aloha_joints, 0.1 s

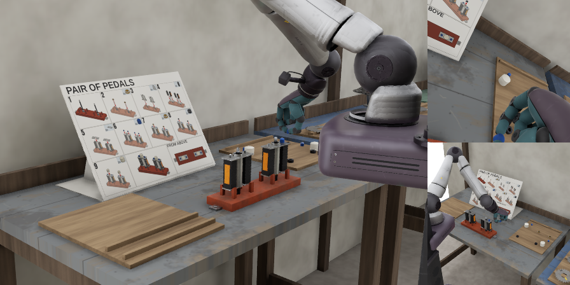R joints 3 57 -64 125 120 54 -108, 340 -325 920, 0 -1 -100, 80 -60 1, 2, tips 17 34 106, 19 56 108, 7 45 65, -10 42 58, -22 42 52. Torso joints 736. Base. Camera -82 1117 1261, 40 -89 -24, -91 -41 1
[0.057, 0.994, -1.114, 2.186, 2.102, 0.935, -1.881, 0.02, 0.017, 0.034, 0.106, 0.019, 0.056, 0.108, 0.007, 0.045, 0.065, -0.010, 0.042, 0.058, -0.022, 0.042, 0.052, 0.736, 0.000, 0.000, 0.000]

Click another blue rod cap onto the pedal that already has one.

[-0.099, 0.874, -1.176, 2.307, 2.007, 0.982, -1.986, 0.00, 0.018, 0.040, 0.103, 0.020, 0.050, 0.105, 0.007, 0.045, 0.064, -0.010, 0.043, 0.057, -0.022, 0.042, 0.051, 0.736, 0.000, 0.000, 0.000]
